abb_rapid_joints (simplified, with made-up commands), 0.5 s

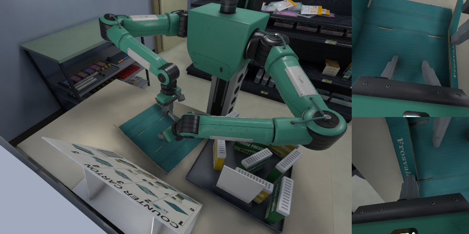R joints 98 18 -106 114 -88 75 6, 449 2 38, 0 0 -100, 100 -4 0, 0. L joints 80 45 -95 106 -72 46 -44, 547 69 18, -3 -67 -74, -100 5 0, 53. Torso joints 584. Base. Camera 875 440 617, -51 -48 -71, -68 73 -1
T_ROB_R: MoveAbsJ [98.2,18.2,-105.8,113.7,-88.0,74.6,6.4], v10, fine, tool0;
T_ROB_R: g_MoveTo 0.0;
T_ROB_L: MoveAbsJ [80.2,45.0,-95.4,105.7,-72.1,45.9,-44.4], v10, fine, tool0;
T_ROB_L: g_MoveTo 53.5;
Set_torso [583.9];
Set_base [0.0,0.0,0.0];

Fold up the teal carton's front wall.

T_ROB_R: MoveAbsJ [99.9,25.1,-102.4,123.2,-88.5,72.1,9.6], v100, fine, tool0;
T_ROB_L: MoveAbsJ [80.0,44.6,-96.1,105.7,-72.8,46.1,-44.3], v20, fine, tool0;
T_ROB_L: g_MoveTo 54.3;
Set_torso [583.0];
